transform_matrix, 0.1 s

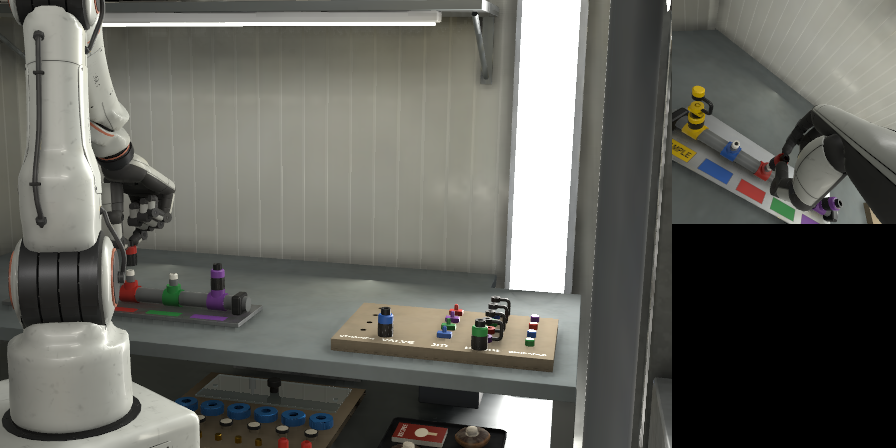R 401 412 114, 0 0 -100, 87 49 0, 7, tips 25 46 154, 25 85 157, 9 64 89, -15 61 79, -31 60 72. Base. Camera -445 -993 472, 69 70 -19, 71 -70 1
matrix: -0.493 0.870 -0.004 0.401 0.870 0.493 -0.002 0.412 0.001 -0.005 -1.000 0.114; gripper: 0.007; thumb: 0.025 0.046 0.154; index: 0.025 0.085 0.157; middle: 0.009 0.064 0.089; ring: -0.015 0.061 0.079; little: -0.031 0.060 0.072
base: 0.000 0.000 0.000

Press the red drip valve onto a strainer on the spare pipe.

matrix: -0.494 0.870 -0.004 0.401 0.870 0.494 -0.001 0.412 0.001 -0.004 -1.000 0.108; gripper: 0.000; thumb: 0.026 0.056 0.150; index: 0.027 0.077 0.153; ring: -0.015 0.062 0.079
